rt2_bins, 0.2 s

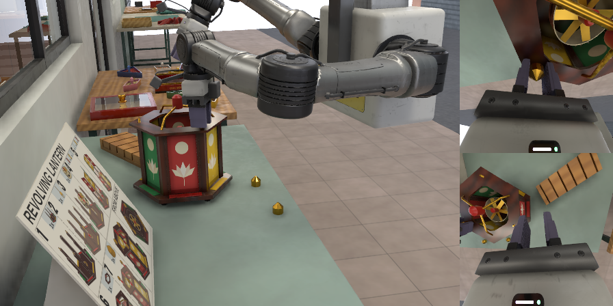R 466 -240 321, 52 -1 -85, -1 -100 0, 27. L 482 22 207, -1 0 -100, -54 -84 1, 25. Base. Camera 767 1149 548, -28 -90 -35, -95 31 -3

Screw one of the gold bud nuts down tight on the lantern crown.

0 128 128 128 128 128 128 182 128 128 128 128 128 39 198 128 128 128
